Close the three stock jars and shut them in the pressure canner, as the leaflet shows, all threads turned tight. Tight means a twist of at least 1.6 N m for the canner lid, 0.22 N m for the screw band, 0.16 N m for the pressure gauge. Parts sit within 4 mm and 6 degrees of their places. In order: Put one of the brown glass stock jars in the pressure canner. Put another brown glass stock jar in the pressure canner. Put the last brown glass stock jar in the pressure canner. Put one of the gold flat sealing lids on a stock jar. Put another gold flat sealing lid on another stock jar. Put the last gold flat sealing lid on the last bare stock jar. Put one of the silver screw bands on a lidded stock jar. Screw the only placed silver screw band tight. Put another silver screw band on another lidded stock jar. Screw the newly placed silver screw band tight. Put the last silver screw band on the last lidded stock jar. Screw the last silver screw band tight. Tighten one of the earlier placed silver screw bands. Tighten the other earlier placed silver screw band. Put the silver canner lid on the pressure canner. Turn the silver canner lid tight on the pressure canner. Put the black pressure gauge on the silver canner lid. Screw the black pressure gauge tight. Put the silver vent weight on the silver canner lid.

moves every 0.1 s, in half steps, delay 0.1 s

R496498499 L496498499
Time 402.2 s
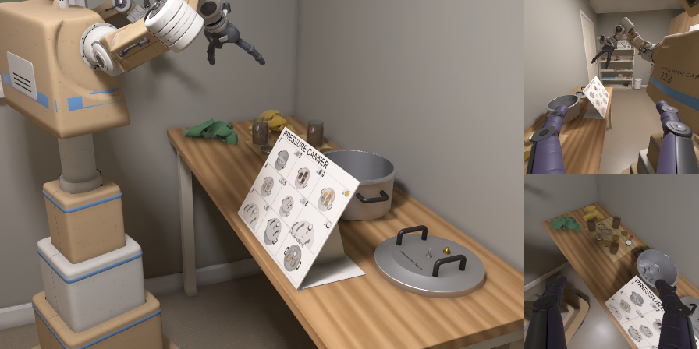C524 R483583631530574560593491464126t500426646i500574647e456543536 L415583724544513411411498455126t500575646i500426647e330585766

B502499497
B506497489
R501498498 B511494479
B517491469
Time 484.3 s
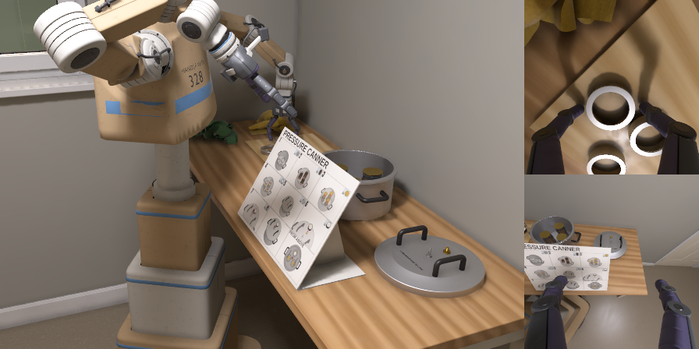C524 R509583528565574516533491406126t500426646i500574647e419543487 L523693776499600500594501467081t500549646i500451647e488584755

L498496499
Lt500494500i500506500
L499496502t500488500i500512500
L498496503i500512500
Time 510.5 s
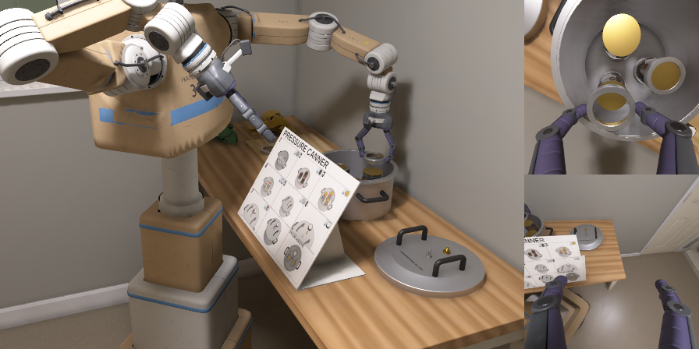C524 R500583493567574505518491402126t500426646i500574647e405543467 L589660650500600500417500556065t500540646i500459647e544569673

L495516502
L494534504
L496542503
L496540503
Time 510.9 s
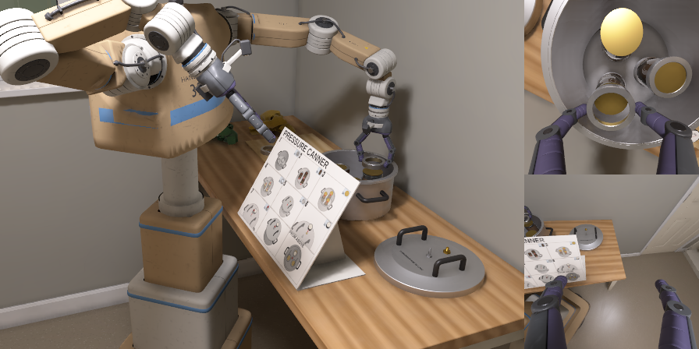C524 R500583493567574505518491402126t500426646i500574647e405543467 L589666651500600500417500556065t500540646i500459647e544573672

L497530501
L497516501
L497506501
hold
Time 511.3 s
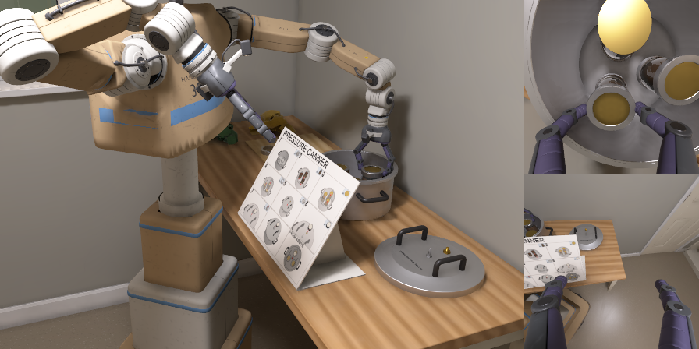C524 R500583493567574505518491402126t500426646i500574647e405543467 L589671651500600500417500556065t500540646i500459646e544577670

hold
L496502503
L496506503500504500500
L496504503500528500500
L496504503500556500500
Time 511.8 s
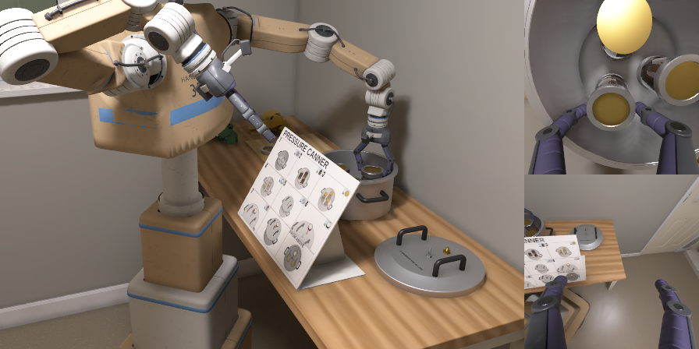C524 R500583493567574505518491402126t500426646i500574647e406543467 L589672651500600500420500560065t500540646i500459646e544577670

L497504501500580500500
L495504502500598500500
L495504502500606500500
L496504503500604500500
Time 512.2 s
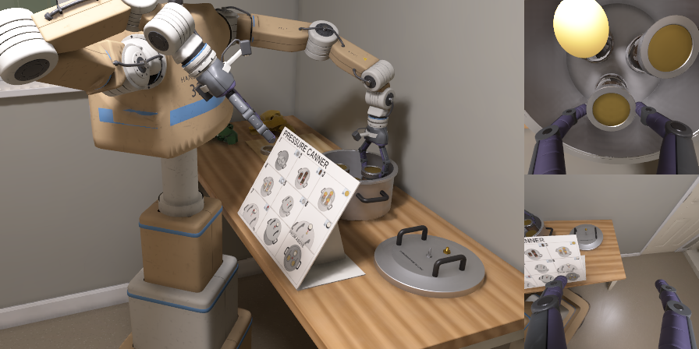C524 R500583493567574505518491402126t500426646i500574647e406543467 L589672650500600500470500595065t500540646i500459646e544574669

L496504503500590500500e500506496
L496504503500574500500
L496504503499542502500
hold
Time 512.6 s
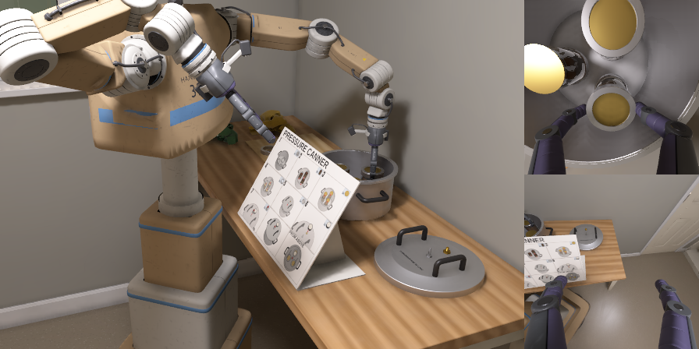C524 R500583493567574505518491402126t500426646i500574647e405543467 L589672650500600500530500596065t500540646i500459646e544574669

L496504503500504500500
hold
Lt500491499i500514499
L496502505t500497500i500505500
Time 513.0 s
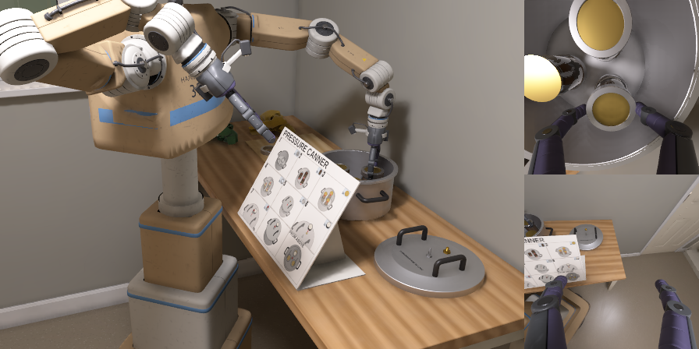C524 R500583493567574505518491402126t500426646i500574647e405543467 L589672650500600500533500594065t500540646i500459646e544574669

L496498505t500501500i500499500
Lt500503500i500497500
L496496503t500503500i500497500
L496488503
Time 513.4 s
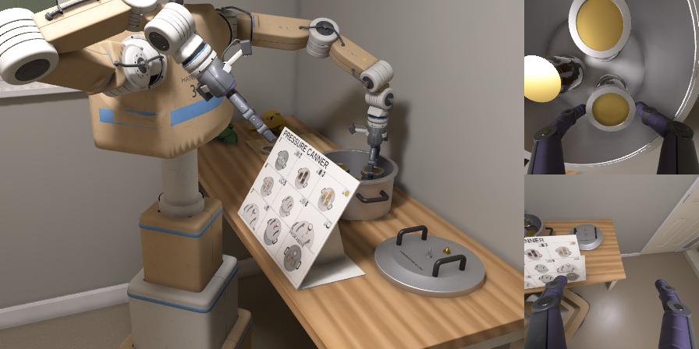C524 R501583493567574505518491402126t500426646i500574647e405543467 L589672651500600500533500594070t500543646i500456646e545573669

L496478503
L496474503t500502500i500500501
L497476501t500501500
L497486501i500501500
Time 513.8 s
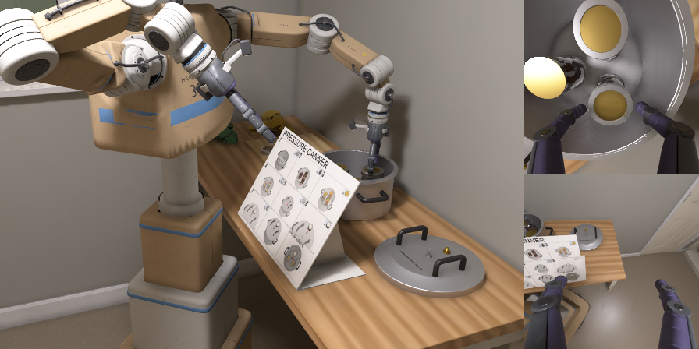C524 R500583493567574505518491402126t500426646i500574647e405543467 L589667651500600500533500594073t500545646i500455647e545570671

L497494501
hold
hold
L497498501500472500500t500494500i500506500
L497498501500442500500t500488500i500512500
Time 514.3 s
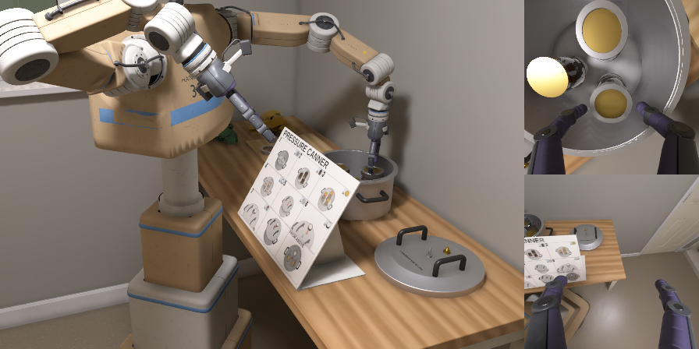C524 R500583493567574505518491402126t500426646i500574647e405543467 L589667650500600500525500597071t500544646i500457646e545570671

L496498503500420500500t500488500i500512500
L496498503500408500500t500493500i500507500
L496498503500402500500t500493499i500511498
L496498503500400500500t500496500i500504500
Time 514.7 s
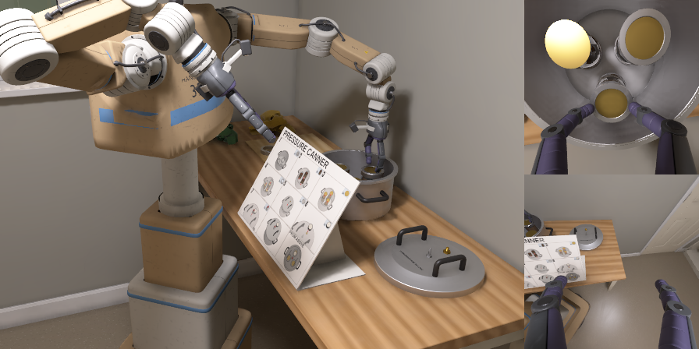C524 R500583493567574505518491402126t500426646i500574647e405543467 L589667650500600500460500591047t500532646i500468646e544574671

L496498503500400500500t500490498i500514497
L497498501500400500500t500500501i500500501
L495498502500400500500t500501501i500498501
L495498502500400500500e500504496
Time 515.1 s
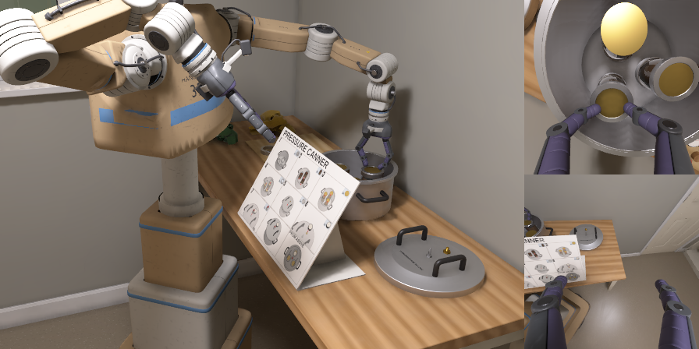C524 R500583493567574505518491402126t500426646i500574647e405543467 L589667650500600500408500539037t500528646i500474646e544578671

L496498503500398500500
L497498501501404498500e501502494
L497500501500416500500
L496500503498432499500
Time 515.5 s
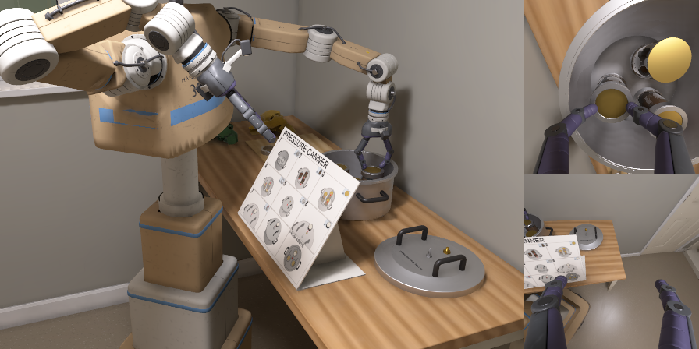C524 R500583493567574505518491402126t500426646i500574647e405543467 L589667650500600500405500469041t500529646i500471647e544578671

L495504502500462500500
L496506503500486500500
L496506503
hold
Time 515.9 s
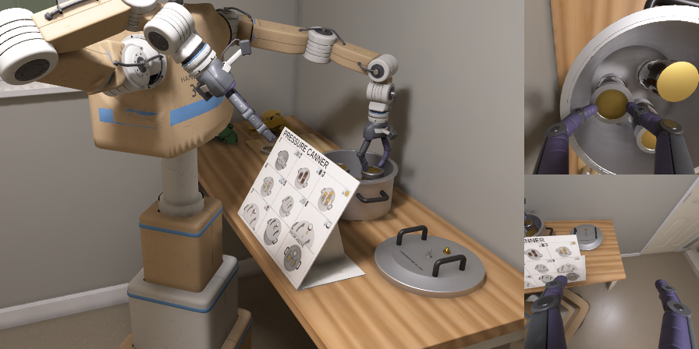C524 R500583493567574505518491402126t500426646i500574647e405543467 L589668650500600500412500452041t500529646i500472646e544579671

hold
L496510503500532500500t500503500i500498501
L496514503500566500500i500497501
L496514503500590500500t500503500
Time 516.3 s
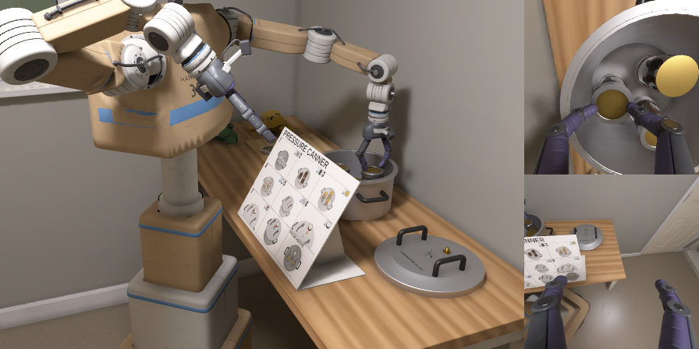C524 R500583493567574506518491402126t500426646i500574647e406542467 L589668650500600500403500474041t500530646i500472646e544579670

L495514502500606500500i500496501
L495514502500616500500t500503501i500495502e504490495
L496514503500616500500e503488493
L496514503500616500500t500504501i500494502e501490494
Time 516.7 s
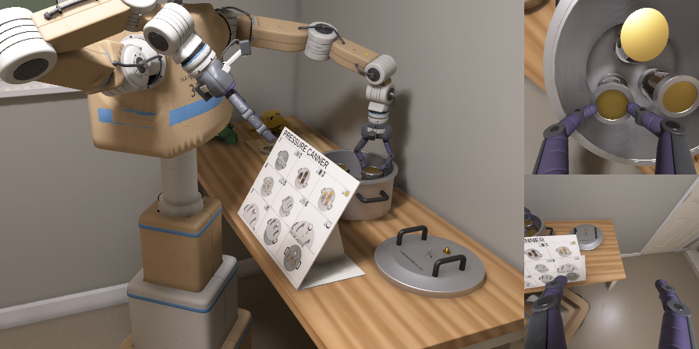C524 R500583493567574506518491402126t500426646i500574647e406542467 L589668650500600500415500552041t500530645i500472646e544575670

L494514504500616500500
L496514505502616501500t500504502i500493503
L496514505502616501500i500492503
L496514505500614500500e500504496
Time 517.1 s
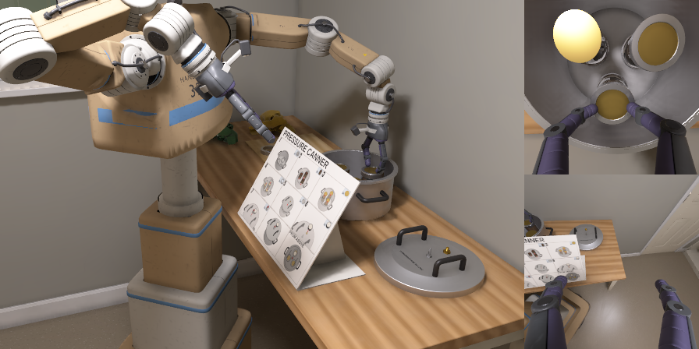C524 R500583493567574506518491402126t500426646i500574647e406542467 L589668650500600500483500599041t500530646i500472646e545572669

L497514505500616500500i500491503e499512497
L497516505500614500500e499514497
L497516505500616500500t500505502i500490503e503512495
L497516505500614500500t500506502e500510496
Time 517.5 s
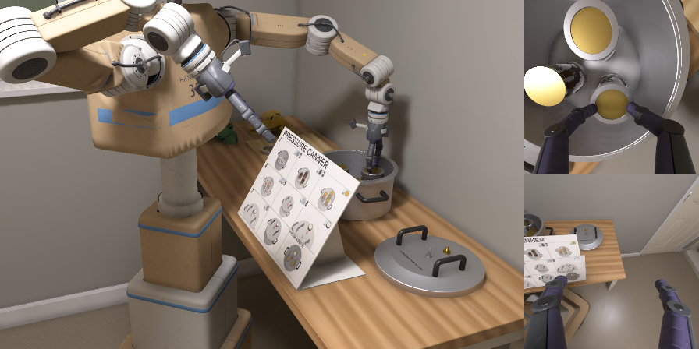C524 R500583493567574505518491402126t500426646i500574647e406542467 L589668650500600500563500578041t500529646i500471646e545572670

L498516504500616500500i500490502e498510495
L496518503500614500500t500507501i500490502e501512494
L496518503501616498500t500508501i500490502e501512498
L496522503501616498500i500490502e502516496
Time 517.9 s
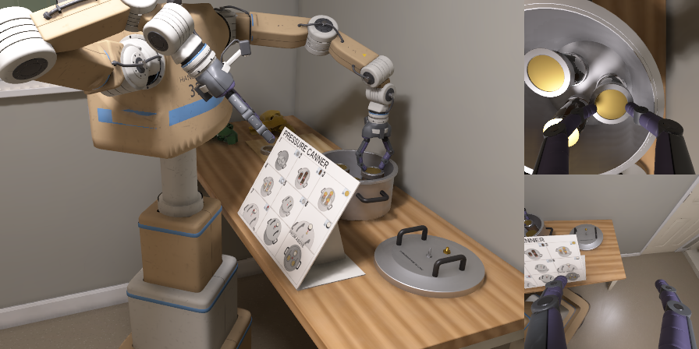C524 R500583493567574506518491402126t500426646i500574647e406542467 L589668650500600500600500503042t500529646i500470646e545572670

L496524505500614500500t500509501i500489502e501514494
L496526505500616500500t500509502i500490503e501514494
L496528505500614500500e497520496
L496528505500616500500t500510502i500490503e496522498
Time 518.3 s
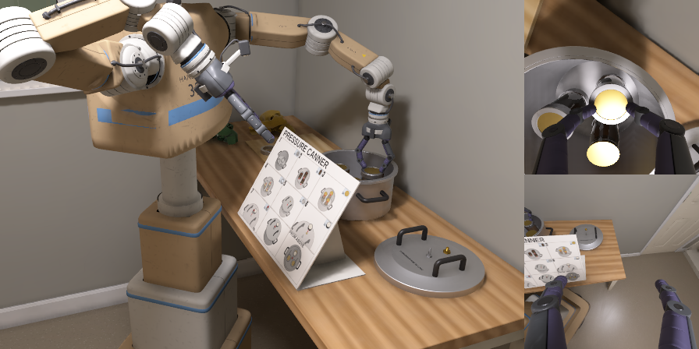C524 R500583493567574506518491402126t500426646i500574647e406542467 L589669650500600500569500428043t500529645i500470645e545572669

L496530505500618500500e500516496
L497530505500616500500i500489504e497516496
L497528505500614500500t500511503e500510496
L498528504500598500500e501508494
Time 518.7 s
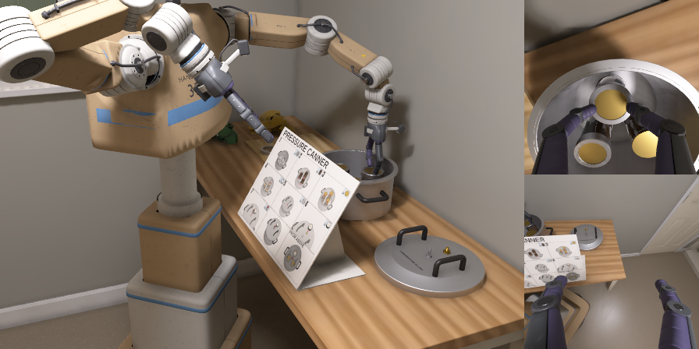C524 R500583493567574505518491402126t500426646i500574647e406542467 L589669650501600500491500400043t500530645i500471646e545572669

L496528503500578500500
L495528502502550501500t500511502i500487504
Li500486504
L501500503500498500500
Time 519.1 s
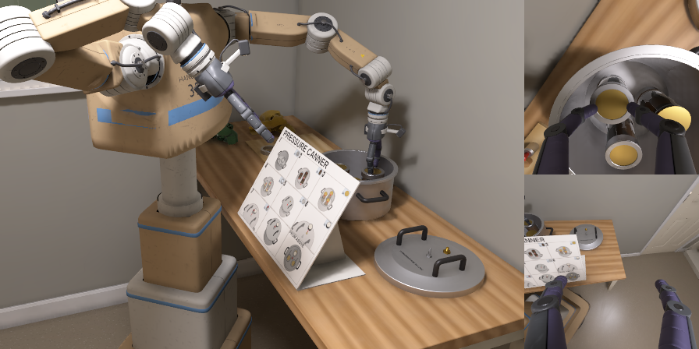C524 R500583493567574505518491402126t500426646i500574647e406542467 L589669650501600500457500410042t500530646i500472646e545570669

R503498504
L501504503t500499500i500490501
Lt500492499i500495501
Lt500491498i500499500
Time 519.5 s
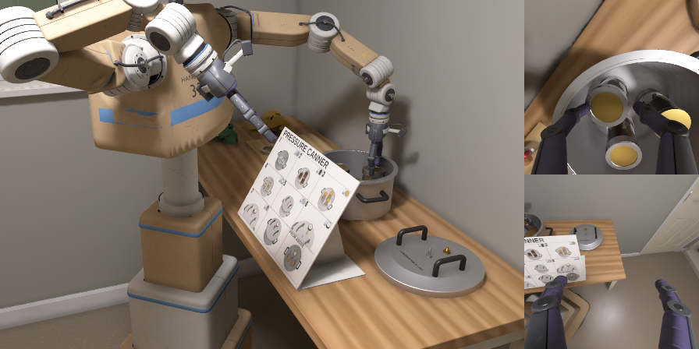C524 R501583493567574505518491402126t500426646i500574647e406542467 L590668650501600501459501409062t500537647i500459649e545570669

Li500503500
Lt500498499i500496498
L496492503t500488497i500513496
L496480503t500492498i500509497
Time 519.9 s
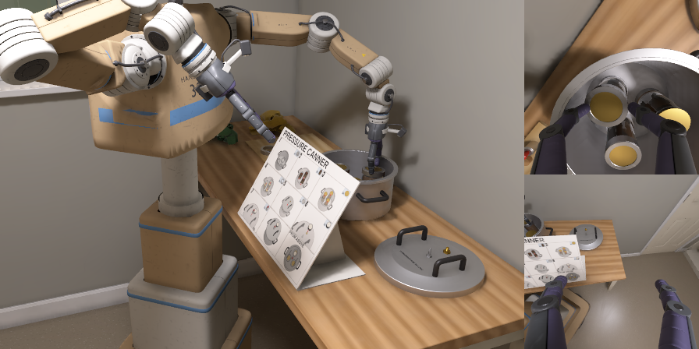C524 R500583493567574505518491402126t500426646i500574647e406543467 L590668650501600500459501409054t500530645i500460647e545569670

L496472503t500497499
L496474503t500509502i500501501
L496482503i500499501
hold
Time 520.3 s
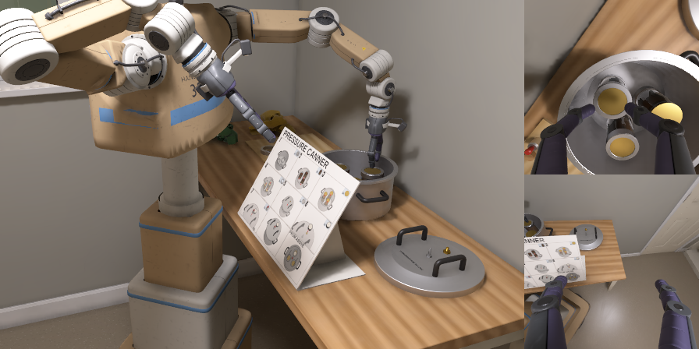C524 R500583493567574505518491402126t500426646i500574647e405543467 L589663650501600500459500409047t500531646i500467646e545566672

hold
hold
L496478505500498500500t500511500i500490500
L491460509500496500500t500517500i500484500
L476458526500492500500t500515500
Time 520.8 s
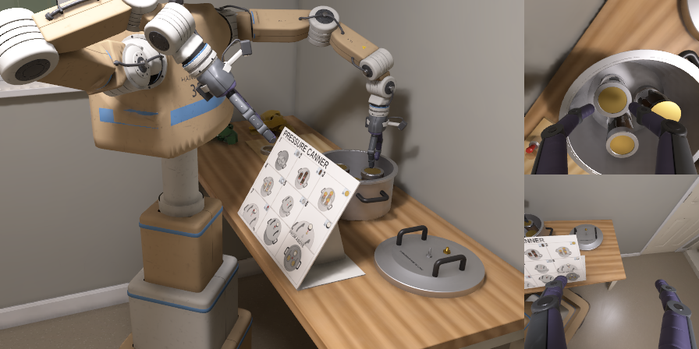C524 R501583493567574505518491402126t500426646i500574647e405543467 L589660651501600500460500409058t500538646i500463647e544563674

L460466547500484500500
L444476566497476501500
L432486581499472502500e464500607
L430494586500470500500
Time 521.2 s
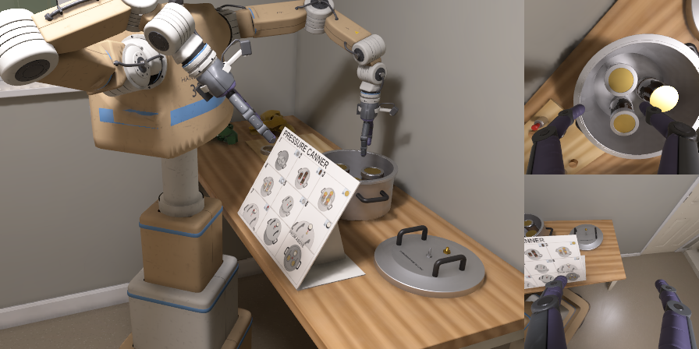C524 R500583493567574506518491402126t500426646i500574647e405543467 L580654662501600499473500404081t500550646i500452647e538559694

L429500588499470502500
L427504587499470502500
L429508583500470500500
L428512585502470501500
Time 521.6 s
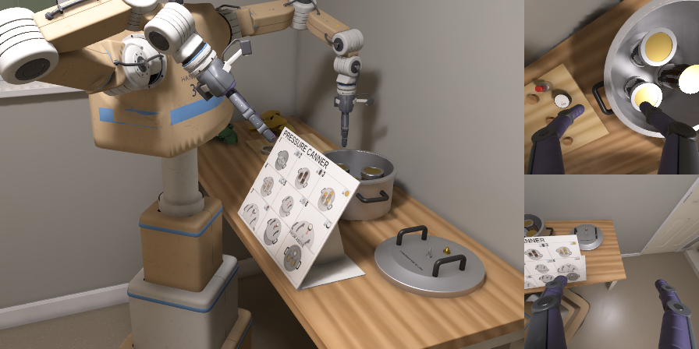C524 R500583493567574506518491402126t500426646i500574647e406543467 L565655681502600499495499400082t500550646i500451647e525561715

L428514585501470503500
L428516585499470502500
L429516583500470500500
L428518585502470501500
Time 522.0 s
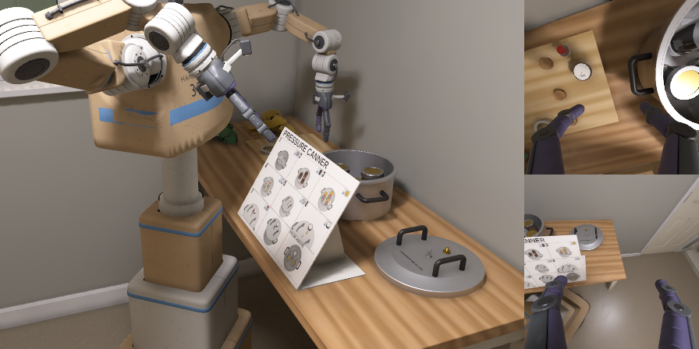C524 R500583493567574506518491402126t500426646i500574647e406542467 L549658700502600499519499402082t500550646i500451647e506567730

L429520583499470502500
L430522582499470502500
L431524584502470501500
L431526582502472501500
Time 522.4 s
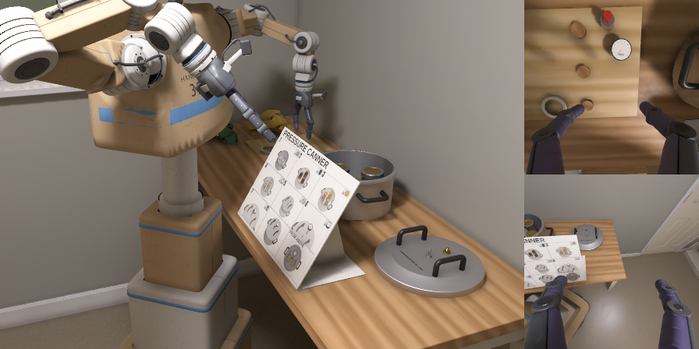C524 R500583494567574505518491402126t500426646i500574647e406542467 L534664719501600499541499409082t500550646i500451647e486573737

L432530581500472500500
L433534579501472498500
L433538579503472499500
L439540571502474501500
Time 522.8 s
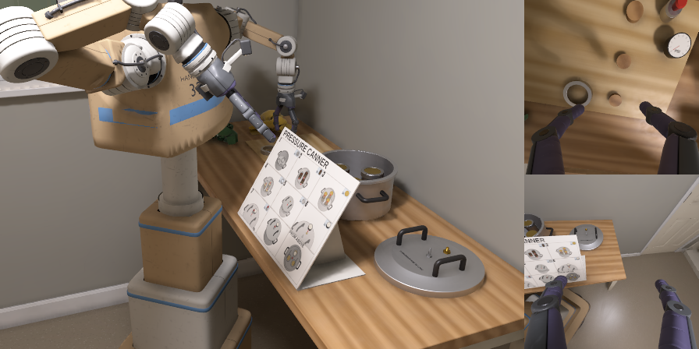C524 R500583494567574505518491402126t500426646i500574647e406542467 L520671737501600499559499420082t500550646i500451647e472574738

L446544561500478500500
L462542542501486498500
L480534524501492498500
L491520509
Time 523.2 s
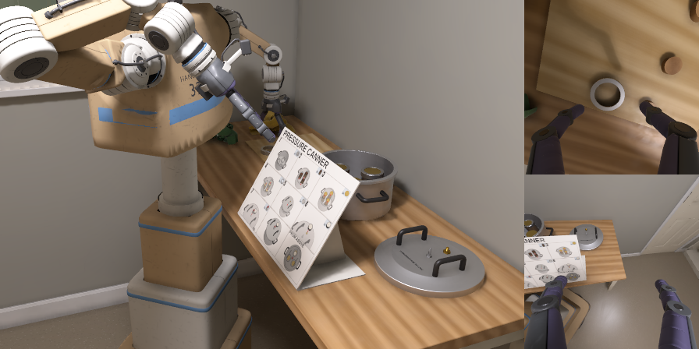C524 R500583494567574505518491402126t500426646i500574647e406542467 L510681749501600499570499429082t500550646i500451647e470576738

L497506501502498501500
hold
hold
L498496499
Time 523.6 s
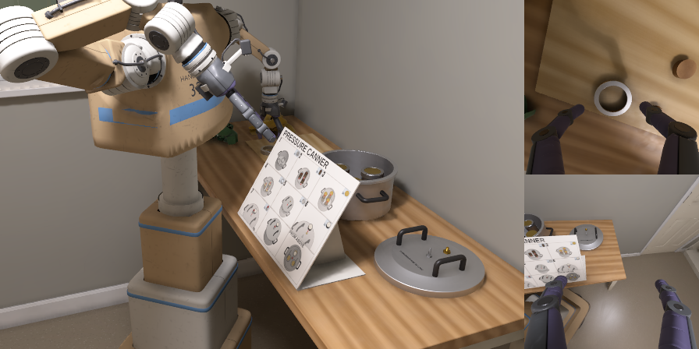C524 R500583494567574505518491402126t500426646i500574647e406542467 L510683749501600500571499430082t500550646i500451647e470576738

hold
L499496497
L500496496
hold
hold
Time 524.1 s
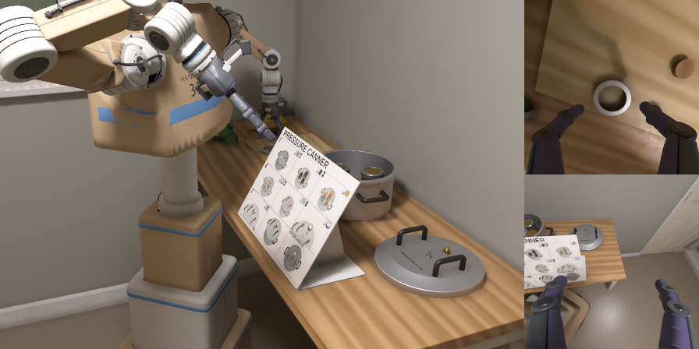C524 R500583494567574505518491402126t500426646i500574647e406542467 L510683749501600500571499430082t500550646i500451647e470576738

hold
L499520497e505516498
L503538504501500498500e509532495
L506532514504498497500e481568484
L500526500500500500500e465594472
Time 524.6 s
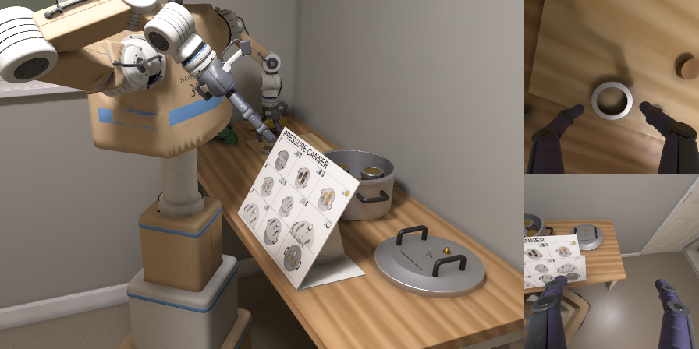C524 R500583494567574505518491402126t500426646i500574647e406542467 L510688750501600501571499430082t500550646i500451647e470584737

L494528486e482580473
L495516491
hold
L499498497500500500500
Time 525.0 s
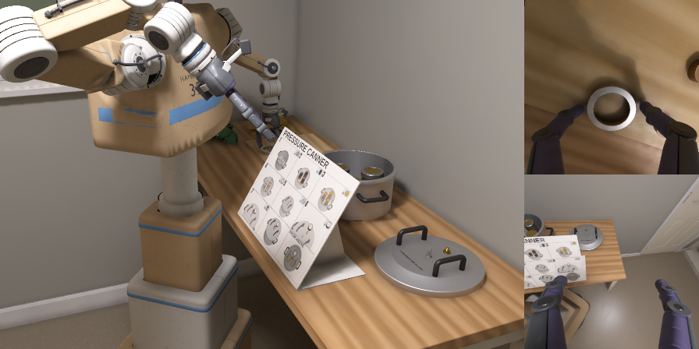C524 R500583494567574505518491402126t500426646i500574647e406542467 L510693749501600500571499430082t500550646i500451647e467594733

hold
Lt500496500i500502500
Lt500487500i500512500
L500496500
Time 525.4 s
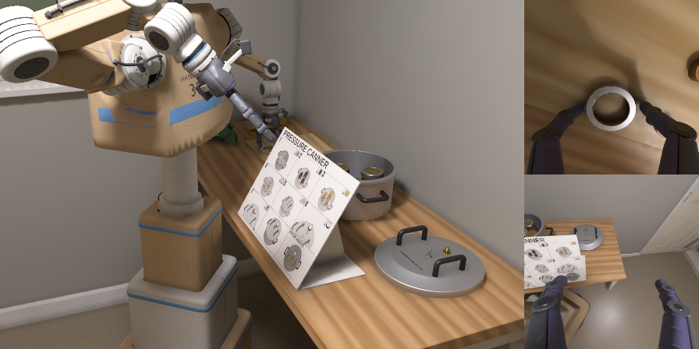C524 R500583494567574505518491402126t500426646i500574647e406542467 L510693749501600500571499430079t500548646i500452647e467594733

Li500512500
Lt500500499i500502500
Lt500496499i500509499
Lt500491498i500515498
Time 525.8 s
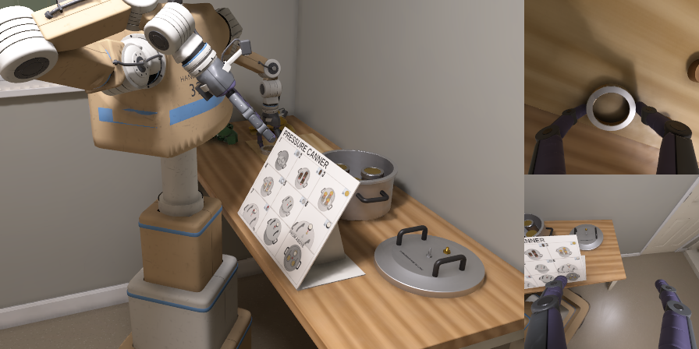C524 R500583494567574505518491402126t500426646i500574647e406542467 L510693749501600500571499430068t500542646i500458647e467594733

Lt500488499i500517498
Lt500487499i500518498
hold
hold
L498486499i500519497
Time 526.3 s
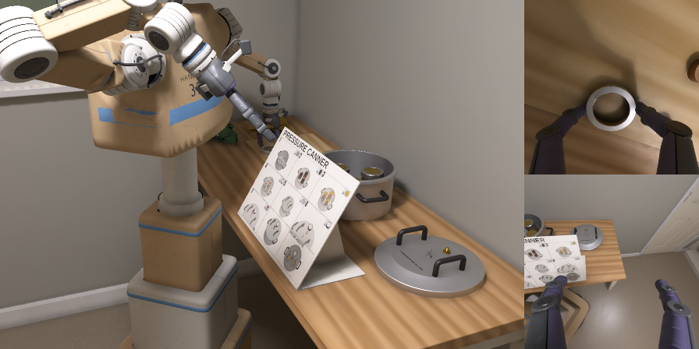C524 R500583494567574505518491402126t500426646i500574647e406542467 L510693749501600500571499430065t500540646i500459647e467594733

L498470499
L505452489500496500500
L512440475500492500500
L523438453500486500500e505458513
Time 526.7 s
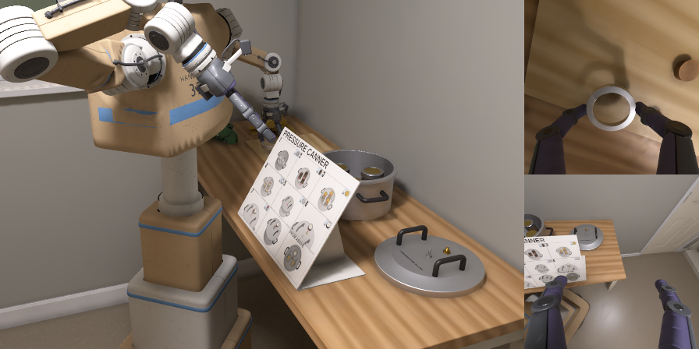C524 R500583494567574505518491402126t500426646i500574647e406542467 L512684746501600500573499432065t500541646i500459646e465590735

L533438432500480500500e521448517
L540442417499476502500e537446516
L543448412497474501500e552450512
L544456408497472501500e568452506
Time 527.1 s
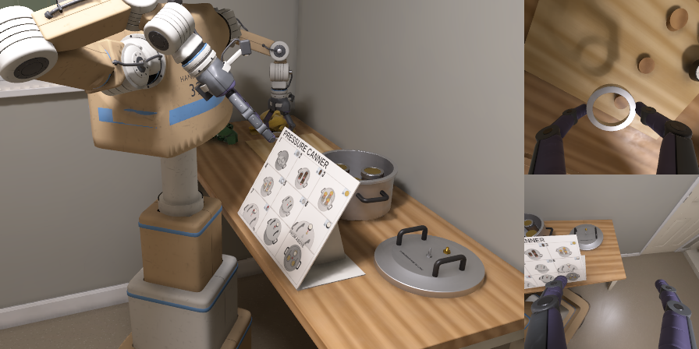C524 R500583494567574505518491402126t500426646i500574647e406542467 L520671730501600500584499445065t500541646i500459646e473579738

L545460406498472499500e578456500
L546464404500472500500e585462494
L546466404497470501500e592474484
L546470404497470501500e592484475
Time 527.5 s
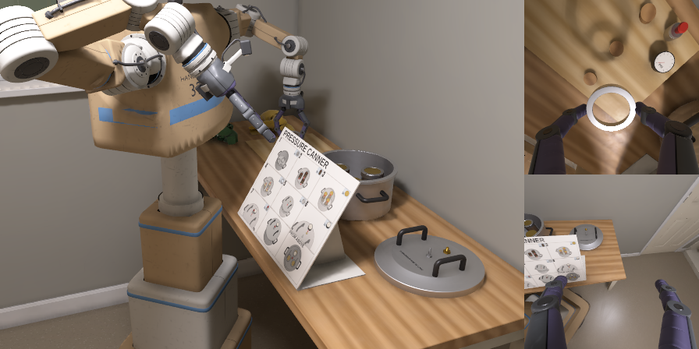C524 R500583493567574505518491402126t500426646i500574647e406542467 L531664709501600500593499464065t500541646i500459646e491570736

L546472404498470499500
L548472405498470499500
L548474405500470500500
L546476404500470500500
